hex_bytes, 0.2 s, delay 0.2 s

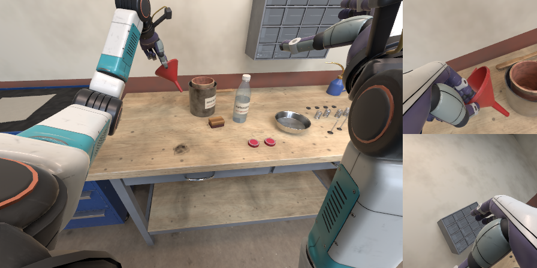R 192 29 319, -32 11 94, 84 -43 33, 93, tips 15 -10 122, 21 103 119, 4 105 123, -13 105 119, -28 102 98. L -146 193 686, 30 95 0, 27 -8 -96, 0, tips 16 -40 121, 23 -53 121, 9 -53 122, -8 -28 66, -17 -31 57. Camera 455, 0 63 78, 100 0 0

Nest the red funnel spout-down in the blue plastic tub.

8008008008008008000008008008008008008008008008008008008008008008009898077399546FF890FFF8037F280080F7F2808800800800800800800800800800
